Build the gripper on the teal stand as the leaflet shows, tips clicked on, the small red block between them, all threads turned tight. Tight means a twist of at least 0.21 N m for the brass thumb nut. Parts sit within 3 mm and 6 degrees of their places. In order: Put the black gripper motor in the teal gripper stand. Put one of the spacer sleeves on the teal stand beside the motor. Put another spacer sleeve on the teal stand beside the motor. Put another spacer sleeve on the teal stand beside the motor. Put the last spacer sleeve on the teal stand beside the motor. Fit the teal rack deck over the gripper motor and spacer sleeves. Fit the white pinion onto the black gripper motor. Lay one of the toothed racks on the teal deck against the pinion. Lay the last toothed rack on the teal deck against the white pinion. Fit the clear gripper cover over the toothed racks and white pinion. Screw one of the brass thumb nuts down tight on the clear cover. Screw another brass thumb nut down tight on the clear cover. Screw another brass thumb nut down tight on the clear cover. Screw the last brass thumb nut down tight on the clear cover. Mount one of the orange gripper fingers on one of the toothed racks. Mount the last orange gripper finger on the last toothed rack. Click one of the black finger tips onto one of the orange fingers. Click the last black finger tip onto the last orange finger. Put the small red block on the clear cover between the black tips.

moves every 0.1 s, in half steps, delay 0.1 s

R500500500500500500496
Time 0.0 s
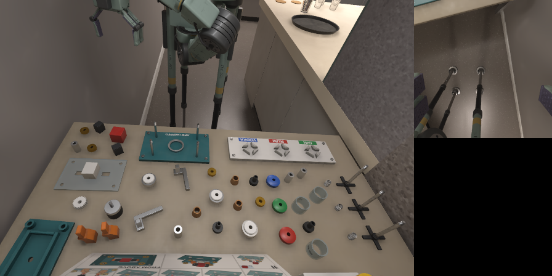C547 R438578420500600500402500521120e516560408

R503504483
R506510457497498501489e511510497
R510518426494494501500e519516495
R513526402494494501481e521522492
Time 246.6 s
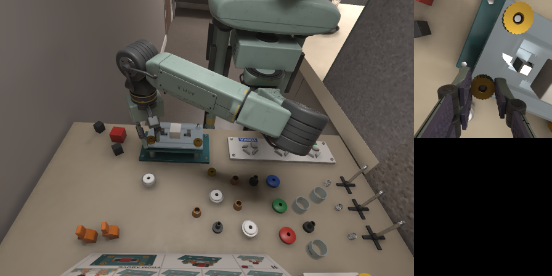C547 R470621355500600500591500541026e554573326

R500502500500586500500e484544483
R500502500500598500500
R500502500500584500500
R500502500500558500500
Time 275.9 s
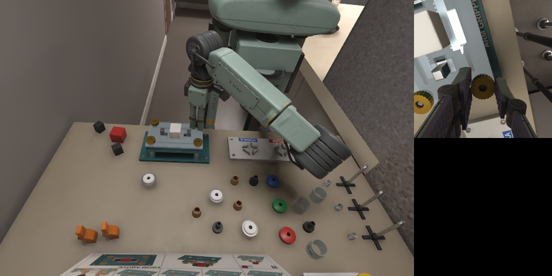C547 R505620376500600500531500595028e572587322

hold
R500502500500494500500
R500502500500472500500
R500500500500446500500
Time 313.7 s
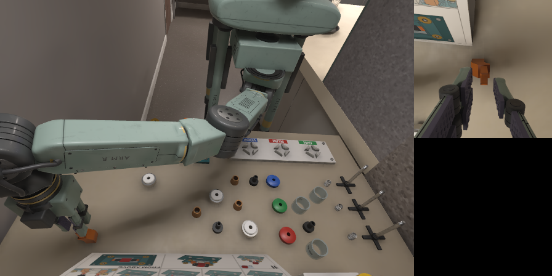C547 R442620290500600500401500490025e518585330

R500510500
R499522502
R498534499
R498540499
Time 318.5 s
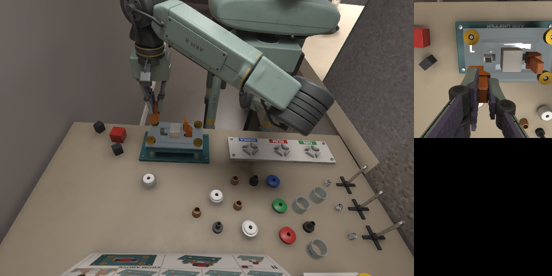C547 R475597363500600500600500502010e554564331

hold
hold
hold
R514500504
R526504507
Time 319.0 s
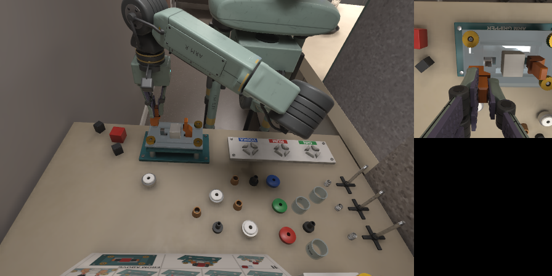C547 R475600364500600501600500503010e554565330

R525520509
R516536505
R506536501
R502526501
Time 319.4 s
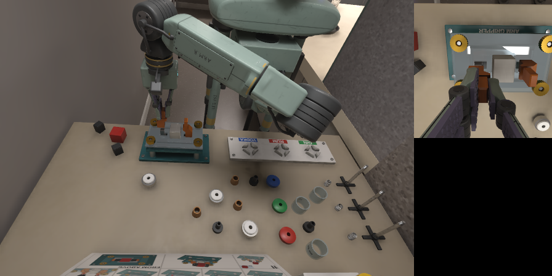C547 R479603365500600501600500503010e559567329

R500522500
R500524500
R500522500
R500516500
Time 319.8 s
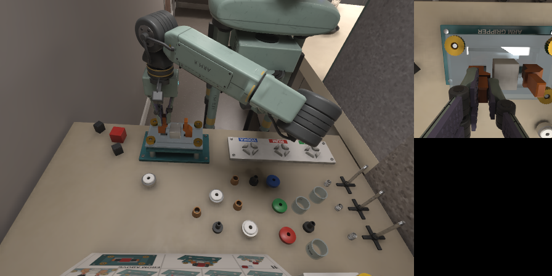C547 R479609365500600501600500503010e559569328

R500510500
hold
hold
R500500500499500502509
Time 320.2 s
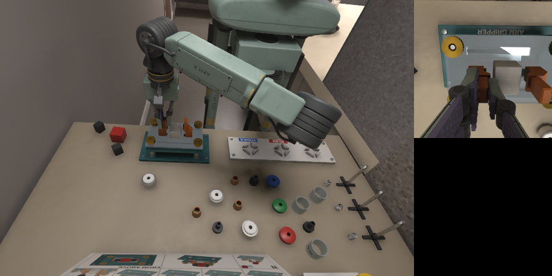C547 R479612365500600501600500503010e559570328

hold
hold
hold
R500496500
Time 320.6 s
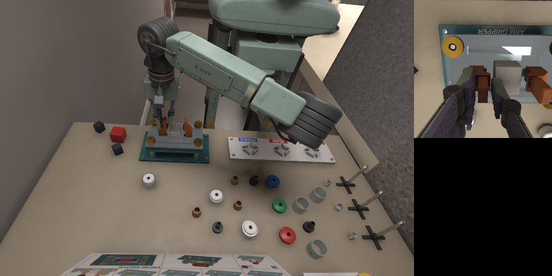C547 R479612365499600500600501503019e560570328

R500482500e493498500
R498464499
R487438499500496500500
R471428494500486500508e469464521
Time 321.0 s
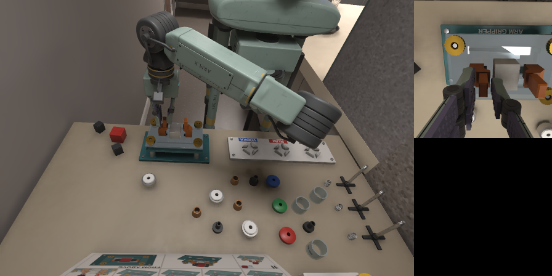C547 R479608365499600500600501503019e559569328

R437462487500470500500e435488509
R408512481501456498514e417504505
R396544478501450498500e408524500
R395554480497448501507e410530501
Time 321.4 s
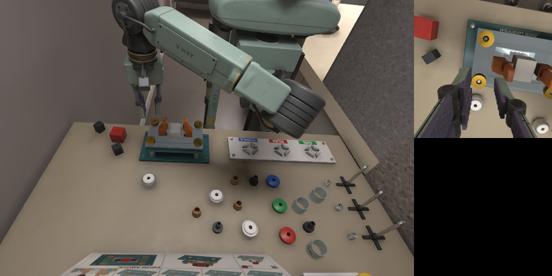C547 R467600363500600501597500522031e548566330

R402562484497452501500e421526506
R407568483499454502503
R433576487499468502500
R457584490499478502500
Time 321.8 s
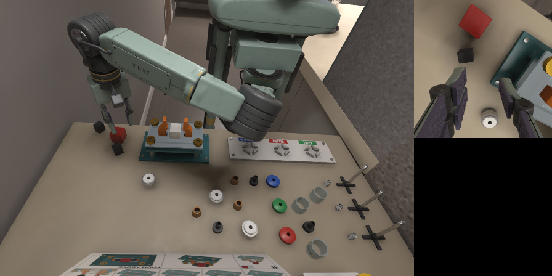C547 R447612359501600501584499555039e530571332

R480570495
R494548499
R499526502
hold
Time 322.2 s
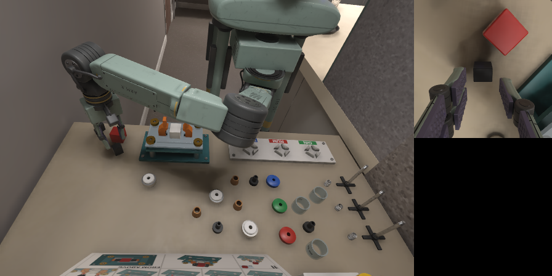C547 R441627357501600501578499562039e526576331

hold
hold
R500510500
R500522500
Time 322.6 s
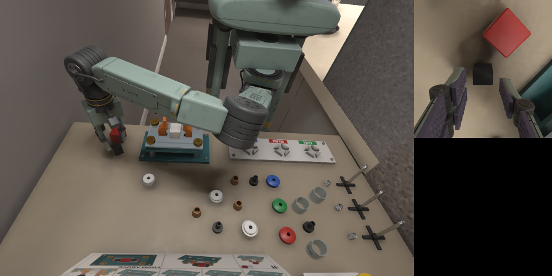C547 R441628357500600500578500562039e526576330

R500534500
R499540502
R500536500
R500526500
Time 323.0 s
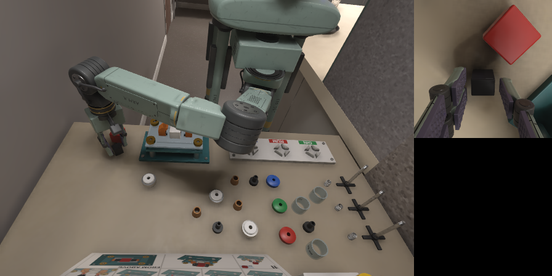C547 R441635358500600500578499562039e526579329

R500514500
hold
hold
R500498500499500502483
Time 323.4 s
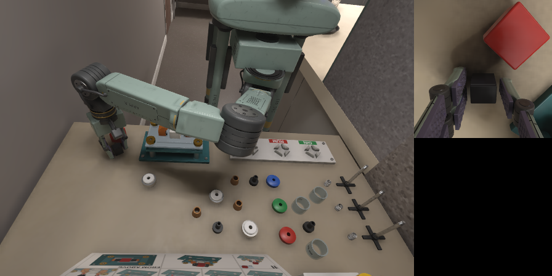C547 R441638357500600500578500562039e526581329

hold
R500500500500500500500
hold
hold
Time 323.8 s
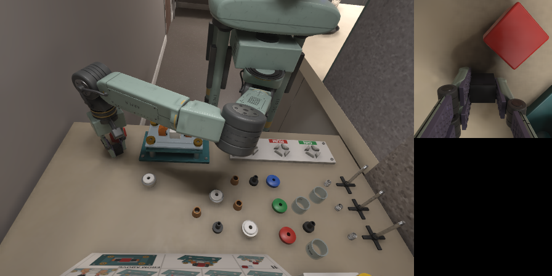C547 R441638358500600500578500562027e526580329

hold
R500500500500500500493
R500500500500500500504
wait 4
R500484500
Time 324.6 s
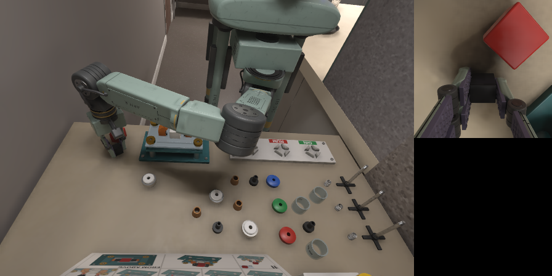C547 R441638358500600500578500562027e526580329

R502462501500502500500e500490504
R511434502500512500500e506480506
R523412505500526500500e515470507
R540408508500546500500e526470504
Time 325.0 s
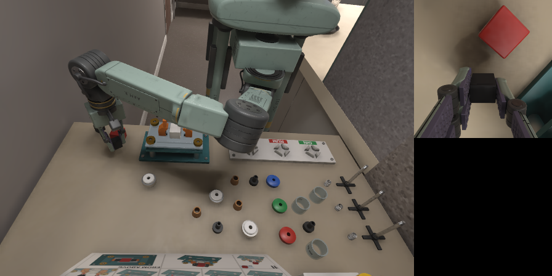C547 R442627358500600500582500557027e527578329

R553416514501562498500e532480498
R560430513499572497500e535490493
R562446514499572497500e531500491
R562454514501574498500e531508488
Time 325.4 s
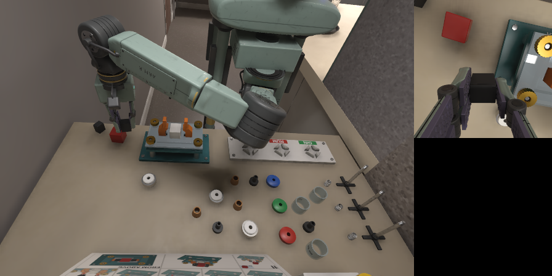C547 R453611360499600500599501516027e534573329

R562458514501574498500e529510487
R562458514501574498500e527506491
R563458516501576498500e537490497
R562458514501574498500e533490499
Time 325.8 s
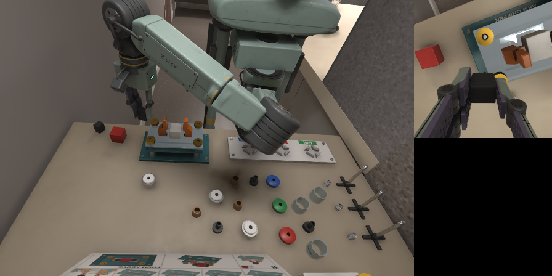C547 R466601364499600500592501462027e541575327

R562458514498574499500e535488500
R562458514498576499500e538484503
R563456516501574498500e544476508
R562460517501574498500e539484505
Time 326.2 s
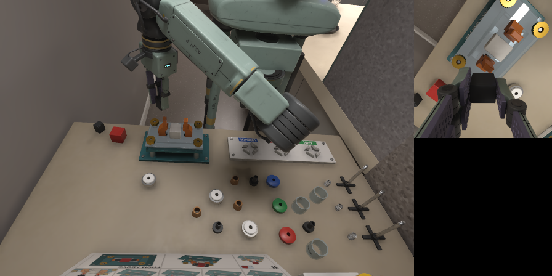C547 R479592367499600499559500419027e549572327

R561468516501574498490e539488505
R555500513501568498500e535506496
R546532509499554497500e529526487
R527544505501532498500e530520490
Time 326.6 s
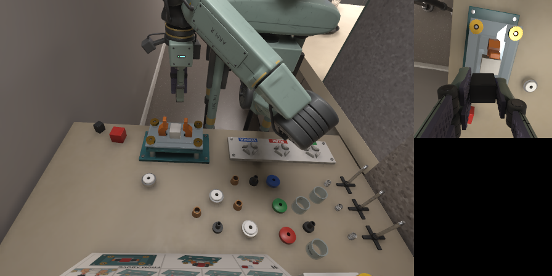C547 R492589370499600500513500401027e558570327

R510540504501512498500e529500502
R501524503e521494504
hold
hold
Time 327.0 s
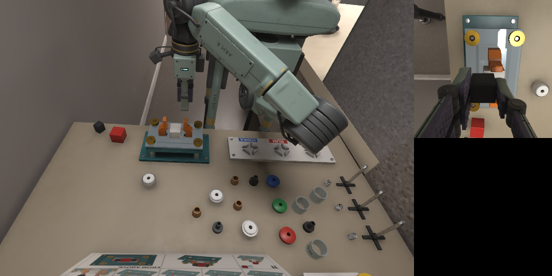C547 R494596371500600500503500400027e563572327

hold
R504500486
R507504474
R509518475e529508499
R506534483e539498505
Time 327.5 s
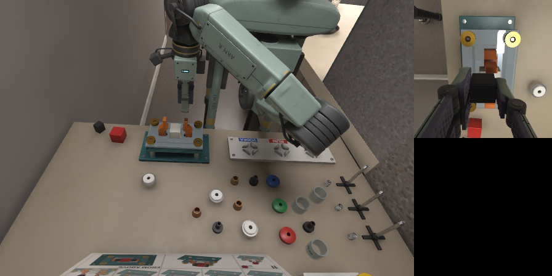C547 R494596369500600500503500400027e565573326

R504534490499500502500e530500504
R500524496e513506498
R500518500
R500518500
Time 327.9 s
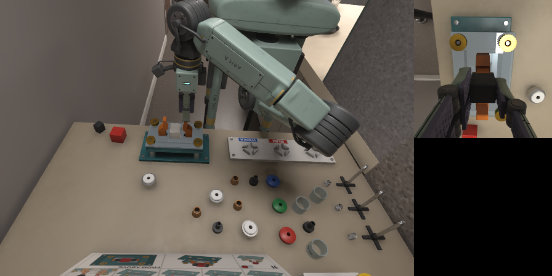C547 R495602365500600500503500400027e570574327

R500520500
R500522500
R500522500
R500524500
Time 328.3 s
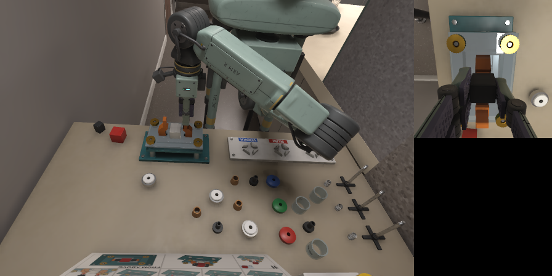C547 R495606365499600500503500400027e571576326

R500522500
R500526500
hold
hold
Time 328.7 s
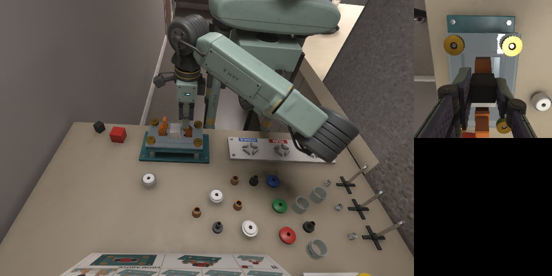C547 R495610365499600500503500400027e572577325

hold
R500506500
R500504500501502498510
hold
R500502500500500500500
hold
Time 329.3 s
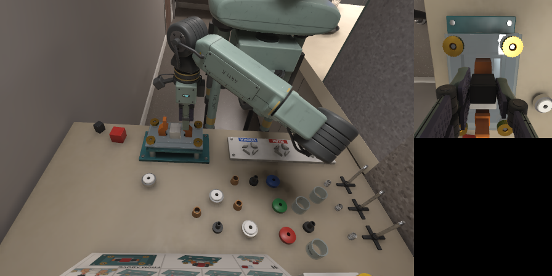C547 R495610365500600500502500400032e571578325

R500496500
R500482500
R499462502
R491434504500502500500
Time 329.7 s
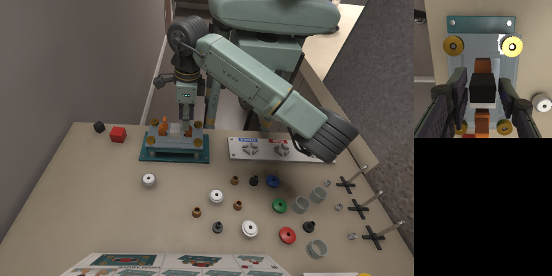C547 R496609365500600500503500400037e571577325

R476422504500504500500
R442448511500512500500
R406484519500518500500e401478507
R388516522500520500500e388492506
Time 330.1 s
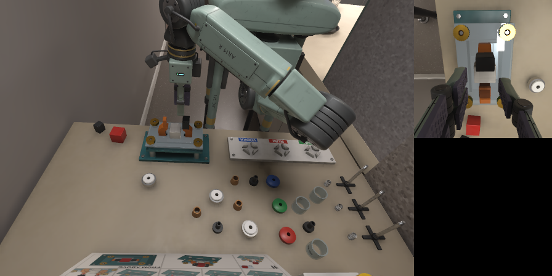C547 R490595367500600500499500400037e564569328

R385530523500520500500e389500509
R387534524499522502500e393504514
R385534526499522502500e394510519
R387534524499522502500
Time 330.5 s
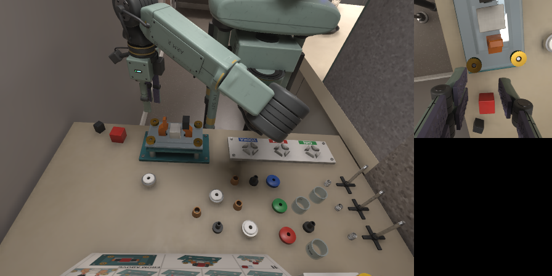C547 R466600371501600501484501401037e540568330

R388536522499522502500
R385536523499522502500
R388536522500520504500
R389542523500520504500
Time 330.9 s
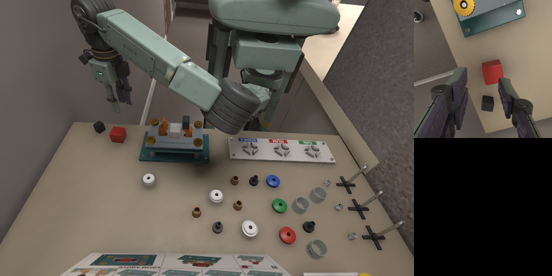C547 R442607376502600500468501405037e518571337

R400548521499520502503
R422564516499514502500
R450574509498508503500
R476568504
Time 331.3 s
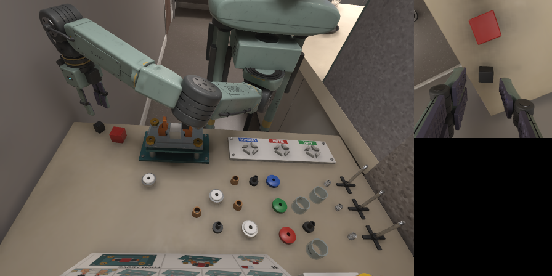C547 R421617380501600500456501410040e501577345

R492550502501502503500
R498528499
R500510500
hold
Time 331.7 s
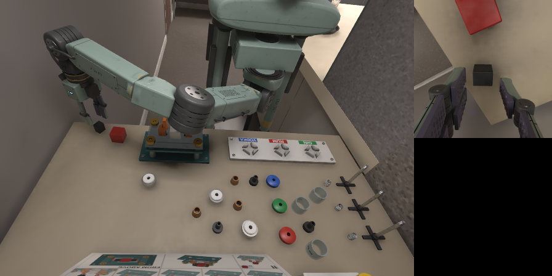C547 R418628381500600500455500411040e499583345

hold
R500510500
R499522502
R497534501
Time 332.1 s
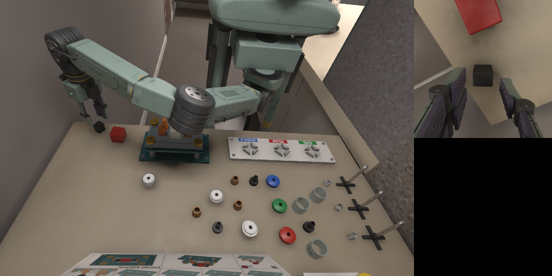C547 R418628381500600500455500411040e499583344

R497538501
R500534500
R500528500
R500516500
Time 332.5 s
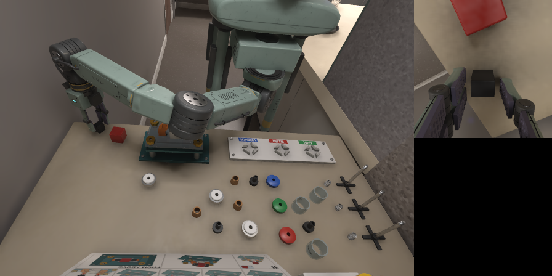C547 R418636381500600500455500411040e499586343

hold
hold
R500498500500500500482
hold
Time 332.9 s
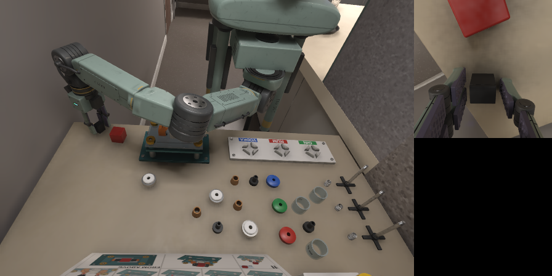C547 R418638381500600500455500411040e499587343

hold
hold
hold
hold
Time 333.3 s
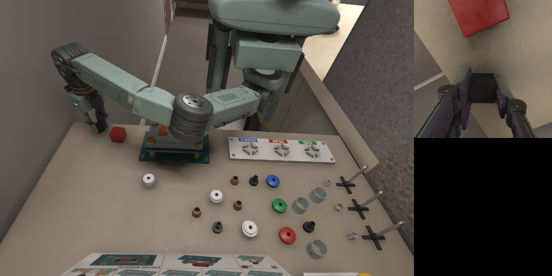C547 R418638381500600500455500411027e499587343

hold
R500500500500500500493
R500500500500500500504
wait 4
R502482501
R504460500
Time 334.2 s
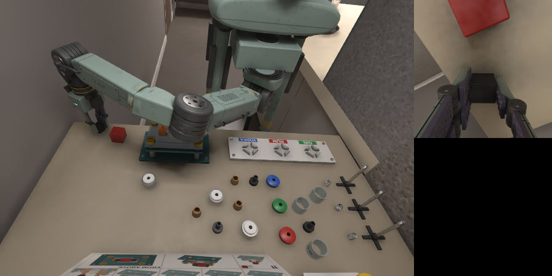C547 R418638381500600500455500411027e499587343

R518434497500496500500
R537418493500490500500
R567416487500484500500
R589428482499478497500e568464467
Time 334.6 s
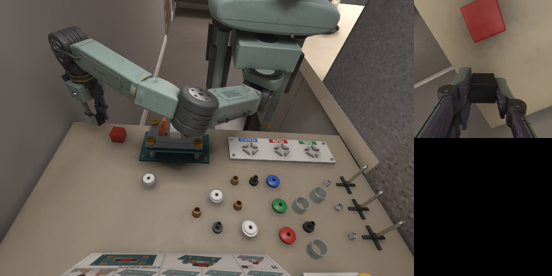C547 R422625381499600500458500409027e503581342

R601434480501476498500
R604438480501476498500
R607440479499474497500
R607442479500474496500
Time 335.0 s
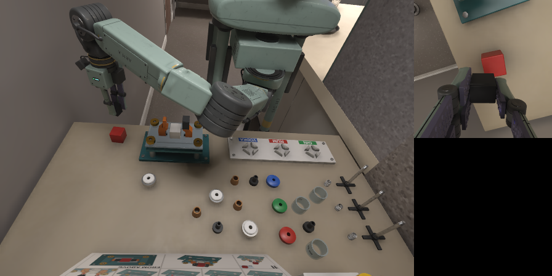C547 R442610377498600500473500404027e520572335

R607440479502474497500
R604442480501476498490
R601446480501476498500
R590456483501478498500
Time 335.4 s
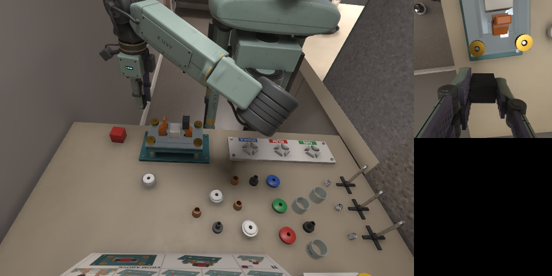C547 R465598373499600500491500400027e540566331

R559488487499486497500
R525520494500494496500e518514490
R504524498
hold
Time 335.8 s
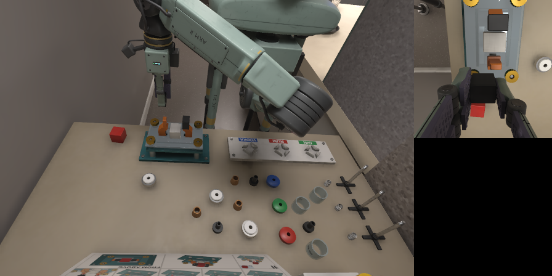C547 R478594370500600500502500400027e553565330

hold
hold
R504500486
R509504475501500503500
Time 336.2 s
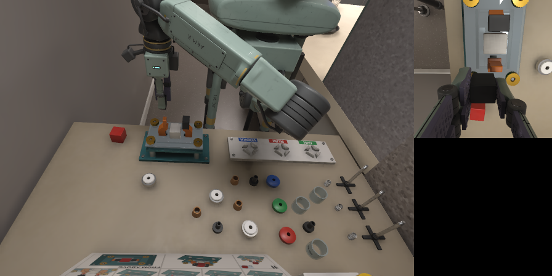C547 R478596370500600500502500400027e552566330

R509518475
R506534483
R504534490
R501524498
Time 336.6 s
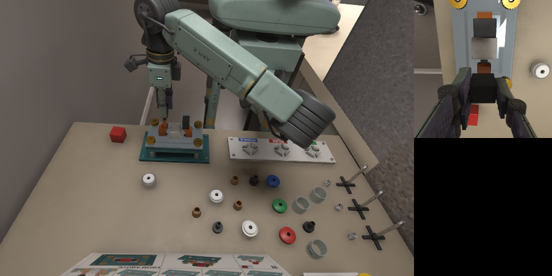C547 R480600365499600500502501400027e556569328

R500516500
R500512500
hold
R500502500
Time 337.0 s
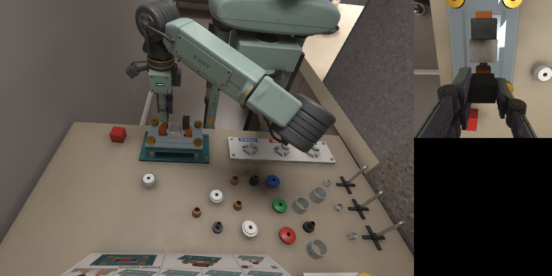C547 R480604365499600500502500400027e557571327

hold
hold
R500508500
R500516500
R500520500
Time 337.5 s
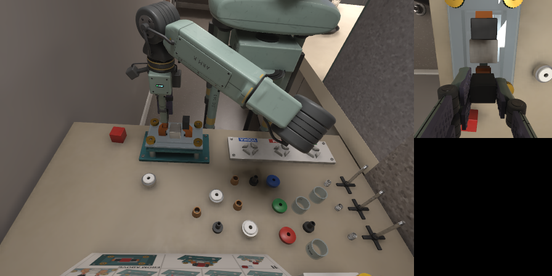C547 R480605365499600500502500400027e557572326

R500518500
R500520500
R501518498
R500522500
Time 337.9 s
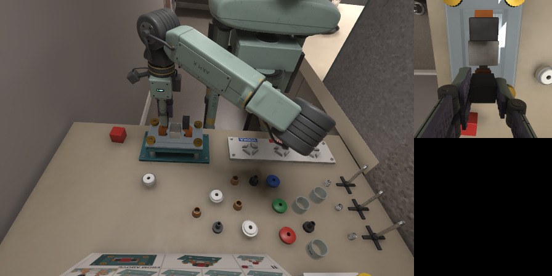C547 R480607365499600500502500400027e557573326

R498526499
hold
R500510500
hold
hold
